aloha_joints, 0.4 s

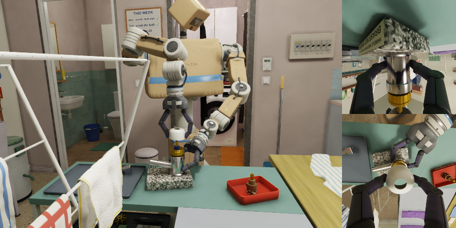R joints 102 3 -118 60 -71 24 77, 481 -154 189, -1 1 -100, 34 94 1, 49, tips 0 -32 145, 0 34 146. L joints 47 -6 -98 48 8 -7 -28, 480 -150 60, 53 -73 -42, 81 59 0, 44, tips 0 29 145, 0 -31 146. Torso joints 610. Base. Camera 1307 -333 448, -96 19 -21, 20 98 -3
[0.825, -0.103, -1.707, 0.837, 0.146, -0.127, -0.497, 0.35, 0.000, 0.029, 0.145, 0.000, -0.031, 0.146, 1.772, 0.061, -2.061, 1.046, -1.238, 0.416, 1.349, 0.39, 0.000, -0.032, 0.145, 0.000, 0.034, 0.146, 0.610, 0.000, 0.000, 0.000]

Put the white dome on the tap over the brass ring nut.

[0.823, -0.103, -1.709, 0.829, 0.144, -0.125, -0.496, 0.23, 0.000, -0.003, 0.132, 0.000, 0.015, 0.124, 1.729, 0.094, -2.052, 1.040, -1.194, 0.404, 1.328, 0.28, 0.000, 0.000, 0.133, 0.000, -0.013, 0.125, 0.610, 0.000, 0.000, 0.000]
